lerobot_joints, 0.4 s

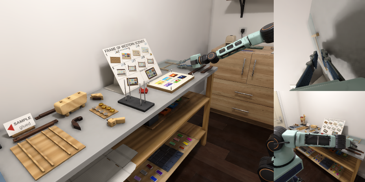R joints 45 97 58 59 -34 -17 51, 870 -195 32, 95 1 -32, -32 0 -95, 16. Torso joints 384. Base. Camera 126 1099 477, 63 -65 -41, -74 -67 -6
{"j1.pos": 45.0, "j2.pos": 97.0, "j3.pos": 57.5, "j4.pos": 58.9, "j5.pos": -34.4, "j6.pos": -16.9, "j7.pos": 51.2, "grip.pos": 12, "t1.pos": 384.2, "forward.pos": 0.0, "left.pos": 0.0, "turn_left.pos": 0.0}

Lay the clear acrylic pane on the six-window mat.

{"j1.pos": 41.8, "j2.pos": 101.2, "j3.pos": 62.1, "j4.pos": 50.4, "j5.pos": -40.4, "j6.pos": -12.7, "j7.pos": 53.3, "grip.pos": 12, "t1.pos": 384.2, "forward.pos": 0.0, "left.pos": 0.1, "turn_left.pos": 0.0}
